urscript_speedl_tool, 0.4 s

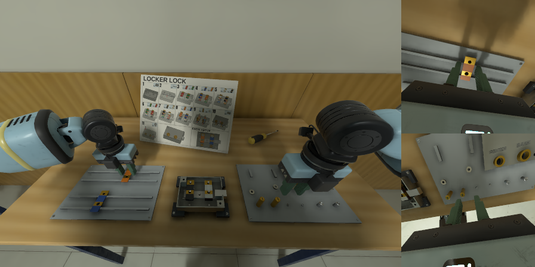R 242 342 175, 0 100 0, 100 0 1, 29. L -266 420 285, 0 100 0, 100 0 -1, 33. Base. Head 0 40. Camera 445, 0 64 77, 100 0 0

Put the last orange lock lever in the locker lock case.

speedl(in_tool([0.000, 0.000, 0.000, 0.00, 0.00, 0.00]), a=5) # right
rq_move(189) # right
speedl(in_tool([0.000, 0.000, -0.015, 0.00, 0.00, 0.00]), a=5) # left
rq_move(214) # left
set_base([0.000, 0.000, 0.000])
set_head([0.00, 0.00])
